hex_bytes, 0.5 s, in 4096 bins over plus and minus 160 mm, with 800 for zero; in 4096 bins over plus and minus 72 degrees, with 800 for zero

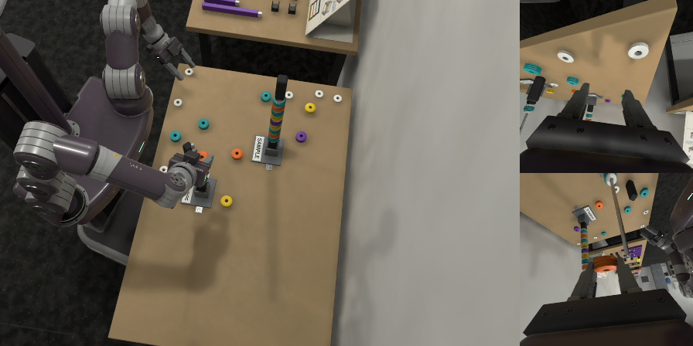R -110 1151 513, 25 69 68, -94 1 34, 37. L -219 1484 1016, 59 70 -40, 58 -2 82, 60. Base. Camera 1568, 4 93 38, 100 -4 0

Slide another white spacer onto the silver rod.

64F9FC8E87ED81E7F3B3BA389B27A37418057185C8800800800
